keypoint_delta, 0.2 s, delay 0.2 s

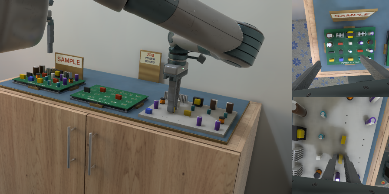R 130 405 1149, 0 100 -1, -42 -1 -91, 24. L -454 278 1425, 0 100 0, 94 0 -33, 128. Base. Camera 446, 2 31 95, 100 -8 0

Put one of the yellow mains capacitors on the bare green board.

R499502500500499501500500501 L500500500 B500500500
